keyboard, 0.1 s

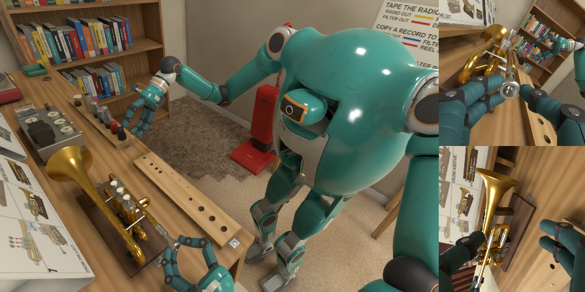R -249 434 604, -45 58 -68, 9 78 61, 67, tips 0 -42 145, 12 42 147, -12 42 147. L -61 491 251, -67 4 74, 63 -49 60, 16, tips 0 17 144, 12 -17 146, -12 -15 146. Base. Camera 1397, 4 63 77, 100 -6 0

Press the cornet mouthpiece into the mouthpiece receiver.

L> s1 x14 thumb 0 10 4 index 0 -8 3 middle 0 -8 3
